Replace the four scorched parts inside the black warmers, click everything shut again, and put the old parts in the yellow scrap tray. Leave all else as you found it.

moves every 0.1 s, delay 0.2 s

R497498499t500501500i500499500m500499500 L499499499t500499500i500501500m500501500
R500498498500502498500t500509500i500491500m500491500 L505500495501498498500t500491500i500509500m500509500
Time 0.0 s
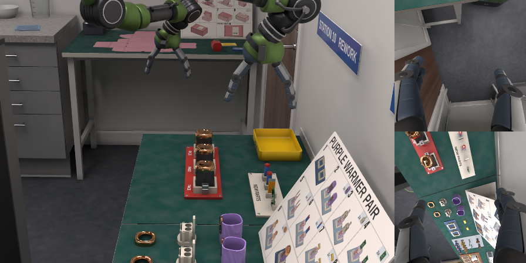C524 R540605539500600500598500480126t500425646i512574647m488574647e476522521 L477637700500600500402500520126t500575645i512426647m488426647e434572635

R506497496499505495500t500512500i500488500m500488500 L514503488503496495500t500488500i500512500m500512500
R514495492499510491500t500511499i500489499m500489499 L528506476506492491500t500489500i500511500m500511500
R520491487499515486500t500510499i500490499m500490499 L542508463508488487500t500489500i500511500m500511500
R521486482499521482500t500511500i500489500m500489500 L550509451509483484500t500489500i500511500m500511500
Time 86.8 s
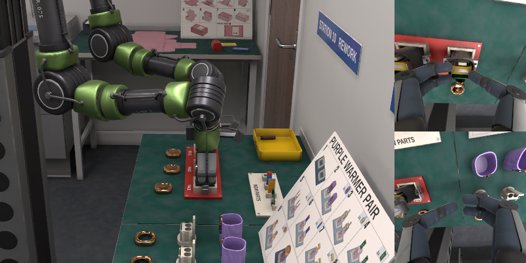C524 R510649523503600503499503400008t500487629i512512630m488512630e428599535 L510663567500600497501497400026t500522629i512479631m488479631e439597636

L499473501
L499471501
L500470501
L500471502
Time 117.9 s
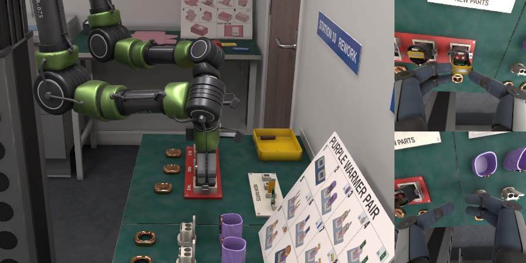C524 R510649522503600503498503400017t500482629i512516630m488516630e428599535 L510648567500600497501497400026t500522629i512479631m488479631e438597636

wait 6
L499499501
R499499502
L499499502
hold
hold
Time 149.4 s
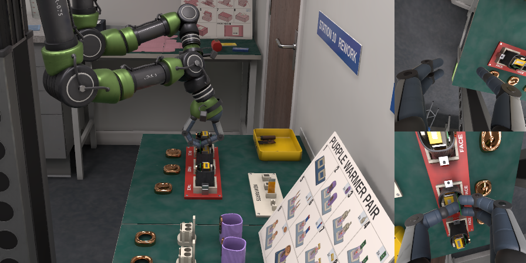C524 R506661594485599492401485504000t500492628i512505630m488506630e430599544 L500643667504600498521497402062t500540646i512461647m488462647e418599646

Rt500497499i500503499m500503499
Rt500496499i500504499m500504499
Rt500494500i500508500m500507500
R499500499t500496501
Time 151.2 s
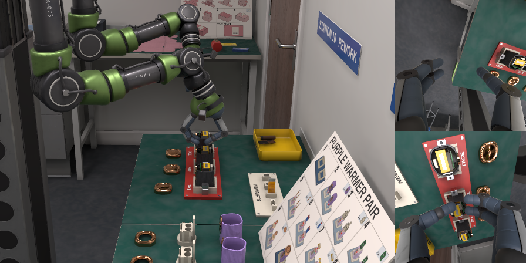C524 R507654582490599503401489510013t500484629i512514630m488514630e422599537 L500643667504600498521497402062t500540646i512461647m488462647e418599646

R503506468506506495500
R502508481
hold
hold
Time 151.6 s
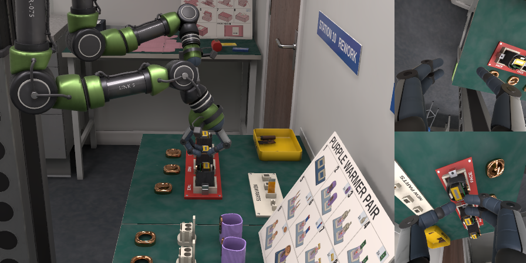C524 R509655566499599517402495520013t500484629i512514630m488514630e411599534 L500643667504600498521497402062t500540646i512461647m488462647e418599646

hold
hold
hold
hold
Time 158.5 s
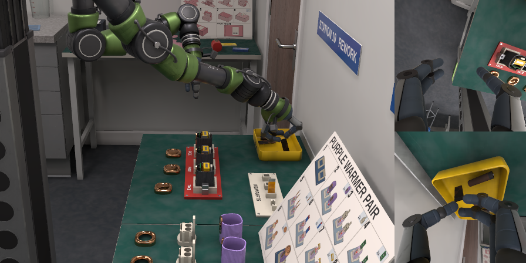C524 R570666623528590533405522521003t500488630i512513632m488503628e472579568 L500643667504600498521497402062t500540646i512461647m488462647e418599646

hold
hold
Rt500503499i500494497
Rt500501500i500499500
Rt500498500i500502500m500502500
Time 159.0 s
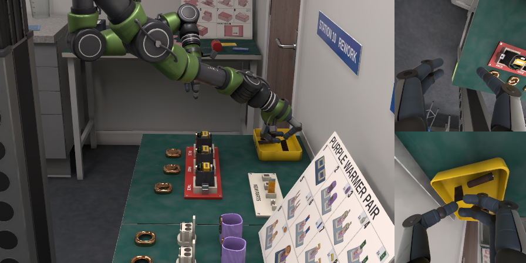C524 R569666623528590533405522521003t500488630i512513632m488503628e472578568 L500643667504600498521497402062t500540646i512461647m488462647e418599646

Rt500497500i500503500m500503500
Rt500495500i500505500m500505500
Rt500493500i500506500m500511501
Rt500493500i500503499m500511502
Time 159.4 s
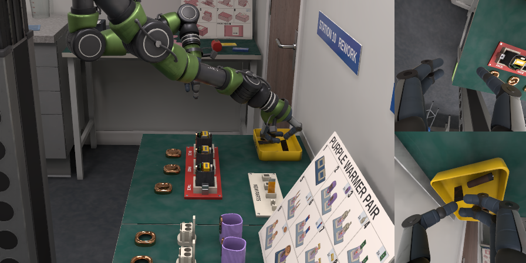C524 R569667623528590533405522521006t500487629i512514632m488504628e472578568 L500643667504600498521497402062t500540646i512461647m488462647e418599646

Ri500501499m500509502
Rt500499500m500505502
Rt500502500
hold
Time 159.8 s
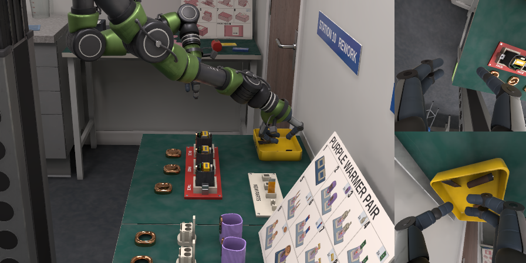C524 R569667623528590533405522521021t500479629i512519631m488515629e472578568 L500643667504600498521497402062t500540646i512461647m488462647e418599646

hold
R500493499
R499483498500501500500
R497474490500504501500
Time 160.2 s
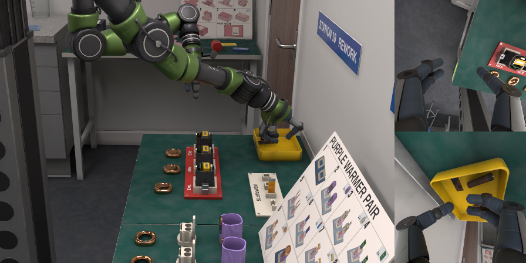C524 R569667623528590533405522521020t500481629i512518631m488517630e472578568 L500643667504600498521497402062t500540646i512461647m488462647e418599646

R493467478499509503500
R489469463497516505500
R486475452496523508500
R485485446495529510500
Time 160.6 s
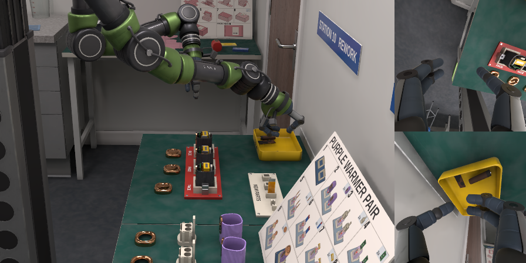C524 R569659619529591531406521526020t500481629i512518631m488518630e467583565 L500643667504600498521497402062t500540646i512461647m488462647e418599646

R485492445495533512500
R486496445495536513500
R486498445496538514500
R487498445497539514500
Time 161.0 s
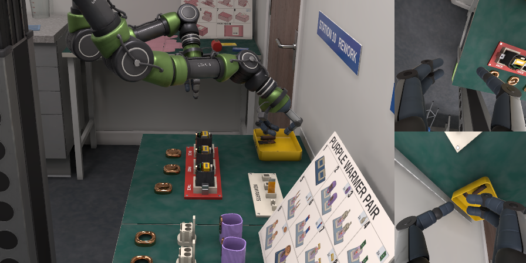C524 R564654603526595518416513553020t500481629i512518631m488518630e461588560 L500643667504600498521497402062t500540646i512461647m488462647e418599646

R487498445499539515500
R487499444500539515500
R487499443502539514500
R488501443503537513500
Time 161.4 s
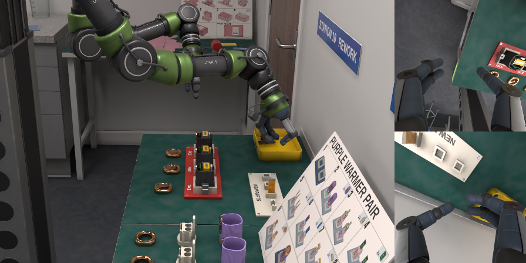C524 R560654585516598507443503582020t500481629i512518631m488518630e464587558 L500643667504600498521497402062t500540646i512461647m488462647e418599646

R487503443504534512500
R487507447504529510500
R488512453504523508500
R491516464503516505500
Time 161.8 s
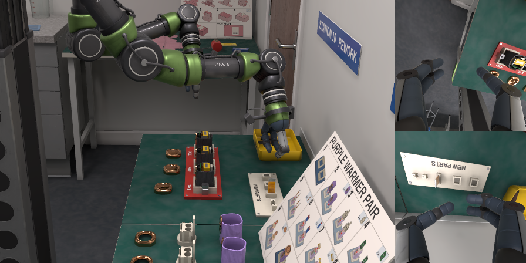C524 R556655568505600507480494598020t500481629i512518631m488518630e468585554 L500643667504600498521497402062t500540646i512461647m488462647e418599646

R494519476501509503500
R496516487500505502500
R498510494500502501500
hold
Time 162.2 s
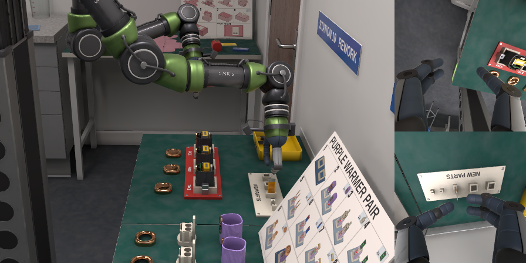C524 R553660557500599510498490599020t500481629i512518631m488518630e470585549 L500643667504600498521497402062t500540646i512461647m488462647e418599646

hold
hold
hold
hold
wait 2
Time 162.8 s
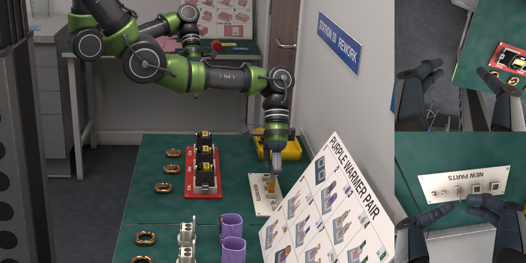C524 R553662556500599510499490599020t500481629i512518631m488518630e471585549 L500643667504600498521497402062t500540646i512461647m488462647e418599646

hold
R499508501t500501500i500499500m500499500
R500516503t500504498i500497499m500497499
R500521503t500501500i500499500m500499500
R499520502t500504498i500497499m500497499
R499513500t500500501i500499500m500500501
hold
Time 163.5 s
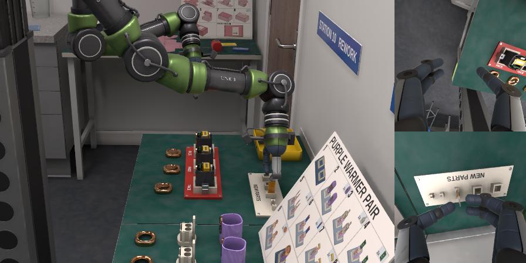C524 R553666557500599510499490599016t500483629i512517630m488516630e473583549 L500643667504600498521497402062t500540646i512461647m488462647e418599646

hold
hold
hold
Rt500504500i500496500m500496500
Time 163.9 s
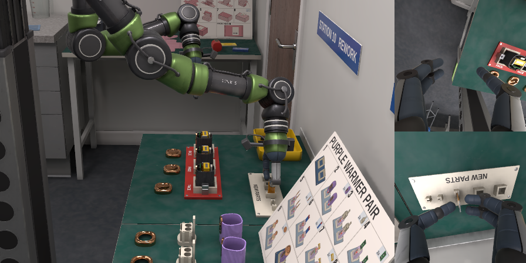C524 R553669557500599510499490599015t500483629i512516630m488516631e474583550 L500643667504600498521497402062t500540646i512461647m488462647e418599646

Rt500505500i500495500m500495500
Rt500505500m500495500
Rt500505500i500495500m500495500
Rt500505500i500495500m500495500
Rt500505500i500495500m500495500
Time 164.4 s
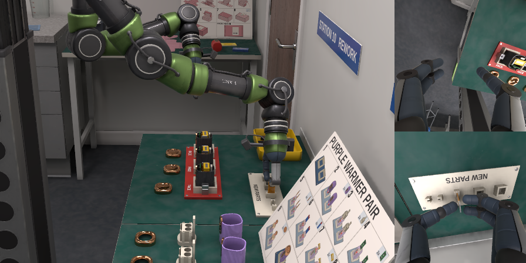C524 R553670557500599510499490599007t500488629i512512630m488512631e474583550 L500643667504600498521497402062t500540646i512461647m488462647e418599646

Rt500504500i500495500m500495500
Rt500502498i500499499m500498498
Rt500504496i500498498m500497497
Rt500507494i500495496m500495496
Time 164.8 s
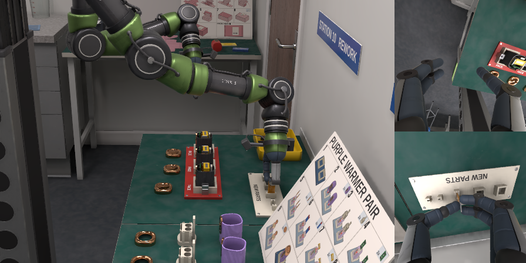C524 R553669557500599510499490599000t500492630i512507631m488507632e474583550 L500643667504600498521497402062t500540646i512461647m488462647e418599646

Rt500507495
Rt500507496m500494497
hold
hold
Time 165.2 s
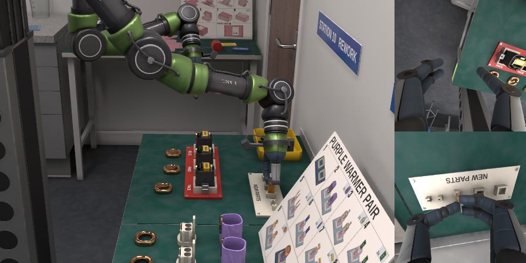C524 R553670557500599510499490599000t500493628i512507630m488507630e474583550 L500643667504600498521497402062t500540646i512461647m488462647e418599646

R499493500
R499485500
R498473500
R495462500
R482453502
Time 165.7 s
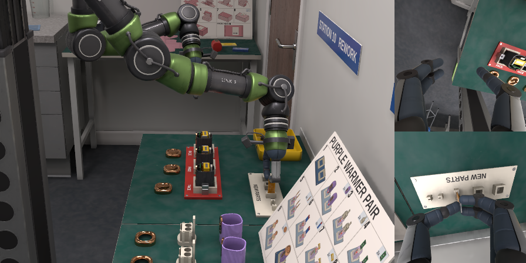C524 R553667557500599510499490599000t500493628i512507630m488507630e473583550 L500643667504600498521497402062t500540646i512461647m488462647e418599646

R466450504
R447460506
R434473507500499500500
R430486508
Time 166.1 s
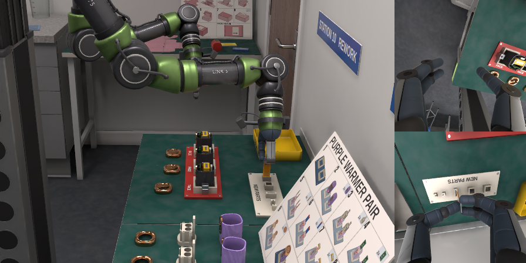C524 R548653558500600510499490600000t500493628i512507630m488507630e465588548 L500643667504600498521497402062t500540646i512461647m488462647e418599646

R433494508
R441498507
R450500505
R461500504
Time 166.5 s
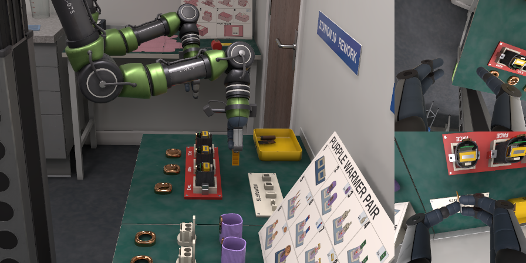C524 R527648560501600510498490600000t500493628i512507630m488507630e446596545 L500643667504600498521497402062t500540646i512461647m488462647e418599646

R471501503
R482501501
hold
R496500500
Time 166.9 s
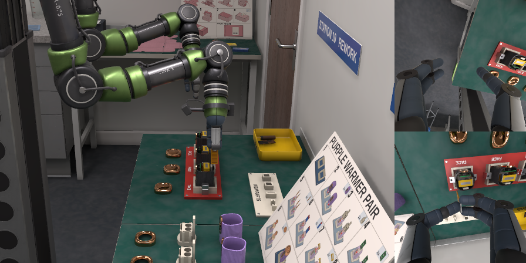C524 R515649562500600510498490600000t500493628i512507630m488507630e435598542 L500643667504600498521497402062t500540646i512461647m488462647e418599646

hold
hold
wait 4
R493500500502499495500
R488501500504499489500
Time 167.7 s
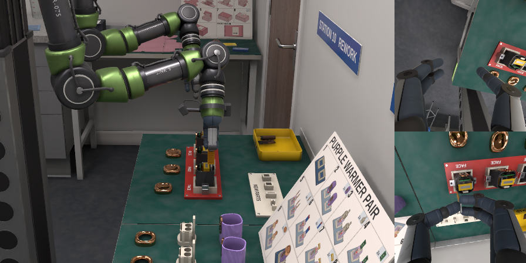C524 R513649562500600510498490599000t500493628i512507630m488507630e433599542 L500643667504600498521497402062t500540646i512461647m488462647e418599646

R484501499505498486500
R484502499505499486500
R488506499504499490500
R493511500
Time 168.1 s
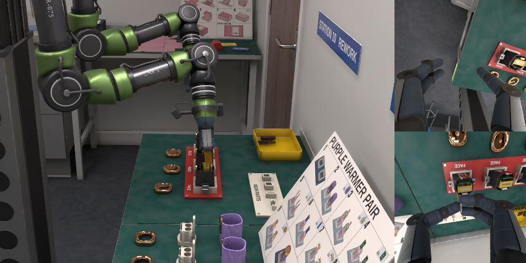C524 R510649562510599514496487599000t500493628i512507630m488507630e426599539 L500643667504600498521497402062t500540646i512461647m488462647e418599646

R497515500
R499517500500500499500
R499516500
R498515501
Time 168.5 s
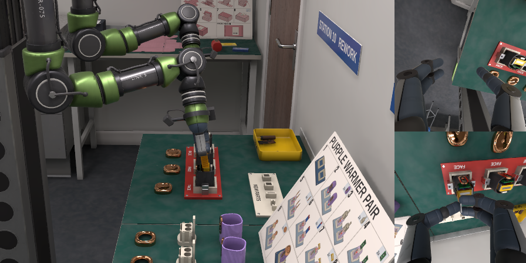C524 R509653562516597516494485599000t500493628i512507630m488507630e419599536 L500643667504600498521497402062t500540646i512461647m488462647e418599646

R498512501
R499509500
R499507500
R500505500
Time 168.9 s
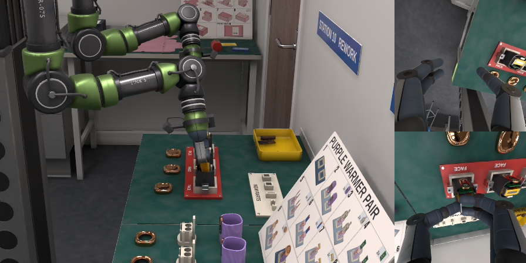C524 R508658562517597516494485599000t500493628i512507630m488507630e419599536 L500643667504600498521497402062t500540646i512461647m488462647e418599646

R499504500
R498502500500500502500
R499501500500500506500
R502501500500500511500
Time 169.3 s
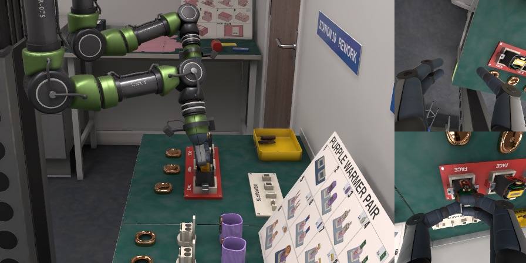C524 R508659563517597516494485599000t500493628i512507630m488507630e419599536 L500643667504600498521497402062t500540646i512461647m488462647e418599646

R505501500500500513500
R506501500500500513500
R504501499500500509500
hold
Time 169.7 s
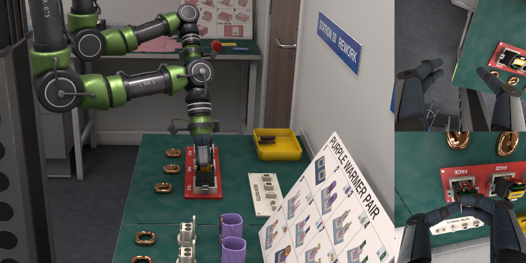C524 R509660563506599516496484599000t500493628i512507630m488507630e424599538 L500643667504600498521497402062t500540646i512461647m488462647e418599646

hold
hold
R499499500
Rt500506497i500494497
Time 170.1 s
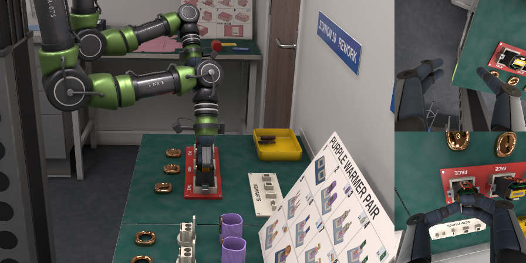C524 R510660562500599516497484599000t500493628i512507630m488507630e428599540 L500643667504600498521497402062t500540646i512461647m488462647e418599646

hold
R499501500
R499503500
R499504500
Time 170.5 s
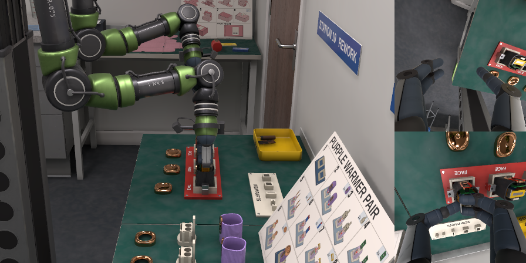C524 R510660563500599516497484599000t500493629i512507630m488507630e428599540 L500643667504600498521497402062t500540646i512461647m488462647e418599646

R499504499
hold
hold
hold
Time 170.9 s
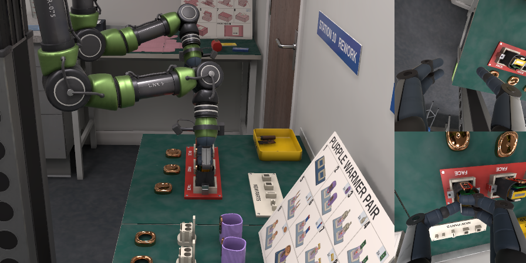C524 R510661563500599516497484599000t500493629i512507630m488507630e428599540 L500643667504600498521497402062t500540646i512461647m488462647e418599646

hold
Rt500503498i500497498m500497498 L497501489
Rt500500499i500499500m500499500 L494503476500501500500
Rt500498500i500501500m500501500 L491506457500503500500
R499498500t500497500i500503500m500503500 L488508441500504501500
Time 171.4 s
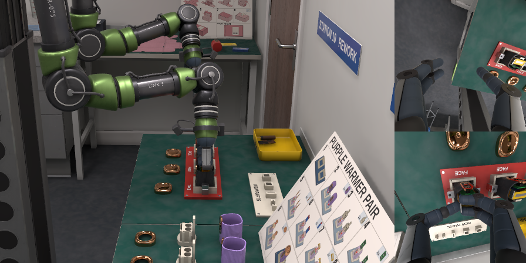C524 R510662562500599516497484599000t500493629i512507630m488507630e428599540 L500643665504600498521497402062t500540646i512461647m488462647e417599646

R499490500t500497500i500504500m500504500 L486510429501506501500
R498480499499498500500t500494500i500507500m500507500 L484511422501506501500
R492475496499489500500i500505500 L483512419501507501500
R484474492498478500500 L483512418500508501500
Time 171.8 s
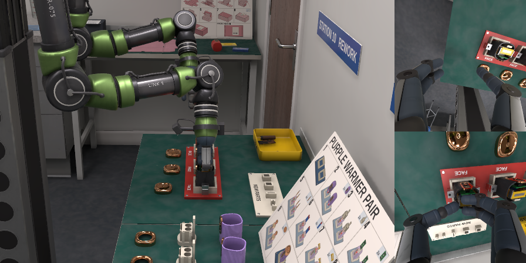C524 R510660562500599516497484599004t500489629i512510630m488510631e428599540 L496646647503600499517498401062t500540646i512461647m488462647e410599644

R477480489497466500500 L483512417500508501500
R474486487495457499500i500501501 L483513417500508501500
R473493486495451498500 L483516419500507501500
R474496486495448497500 L484521424500506501500
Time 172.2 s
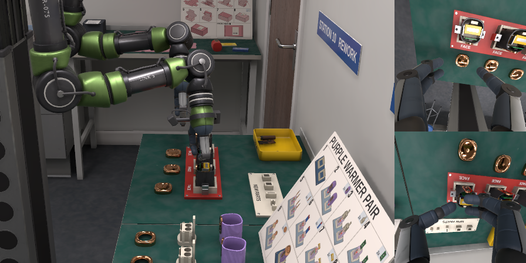C524 R505653560497599513473486595013t500485629i512514630m488515631e423599538 L491650622501600500508500400062t500540646i512461647m488462647e404598649

R475498486496448496500 L487529438
R475498487496448496500 L490535454499503500500
R475499487497449495500 L494535472
R475499487498452495500 L496530486
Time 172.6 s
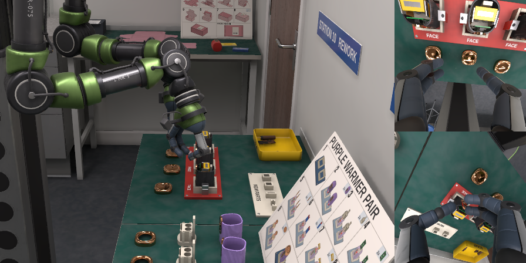C524 R497652556494600506426492566013t500485629i512515631m488515631e409598532 L487657599500600502502502400062t500540646i512461647m488462647e408598653

R476499488499458495500 L498520494
R478499489499465495500
R482499490499473496500
R485499492499480497500
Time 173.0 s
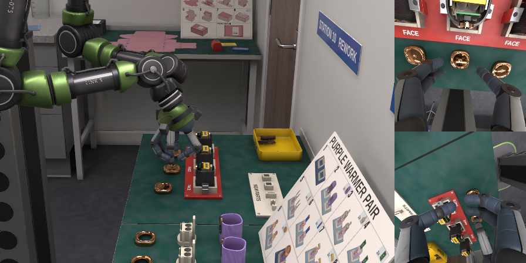C524 R489652552497600501402497521013t500485629i512515631m488515631e394595527 L486666594500600501501501400062t500540646i512461647m488462647e411599653

hold
hold
R498500499500498500500
hold
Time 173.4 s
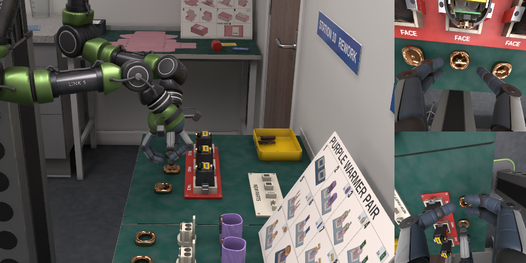C524 R485651549500600500400500500013t500485629i512515631m488515631e385591527 L486667594500600501501501400062t500540646i512461647m488462647e411599653

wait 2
Rt500499501
Rt500492507i500507506m500507506
Rt500474517i500525516m500525516
Rt500454517i500540517m500540517
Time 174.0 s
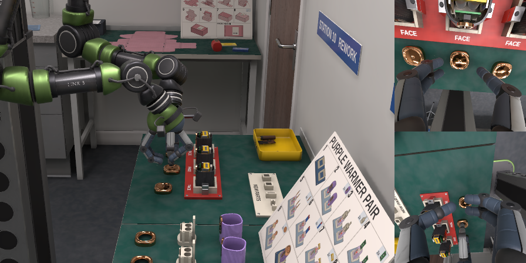C524 R485652549500600500400500499014t500484629i512515631m488515631e384591527 L486667594500600501501501400062t500540646i512461647m488462647e411599653

Rt500454509i500545509m500545509
Ri500531501m500531501
Rt500484497i500520497m500520497
Rm500510498
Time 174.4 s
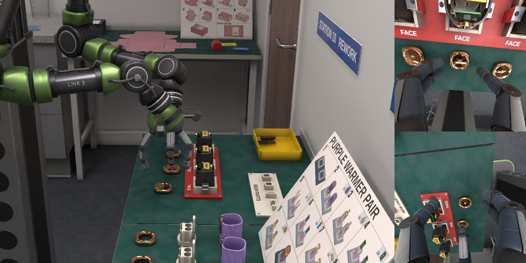C524 R485652549500600500400500499095t500441648i512554650m488554649e384591527 L486667594500600501501501400062t500540646i512461647m488462647e411599653

hold
Rt500503500i500497500m500496500 L500501500
Rt500512500i500488500m500488500 L500507501
Rm500489500 L500514501500499500500
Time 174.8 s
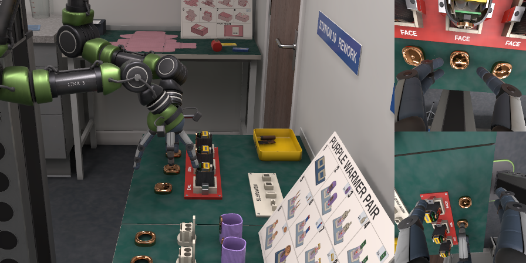C524 R485652549500600500400500499126t500426646i512573647m488574647e384591527 L486667594500600501501501400062t500540646i512461647m488462647e411599653

Rt500510499i500490499m500490499 L499521502
Rt500510499i500490499m500489499 L499524501
Rt500511500i500489500m500489500 L499523501
Rt500512500i500488500m500488500 L500518501
